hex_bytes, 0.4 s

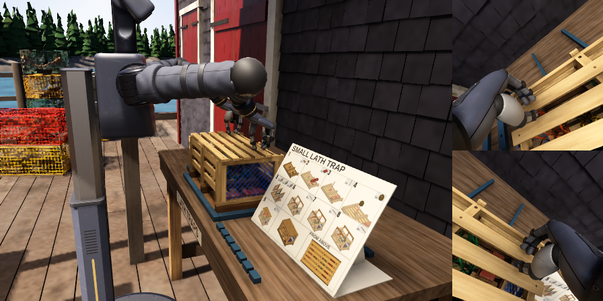R 134 316 1194, 0 100 0, 94 0 34, 19, tips 15 23 124, 24 59 125, 7 56 125, -10 40 66, -21 39 60. L 41 315 1452, 1 100 0, -94 1 -34, 15, tips 15 -24 125, 24 -54 126, 6 -54 125, -10 -40 66, -21 -39 60. Base. Camera 545, 0 27 96, 100 -2 0

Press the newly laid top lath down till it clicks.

8017F7843800800800DC07FF81F7F98007DF8017FF7DA7FF8008008008008008008007FF848800800800FFF80F7047CF7E78417E87F383E7E58018007DF7FF8027D1800800800
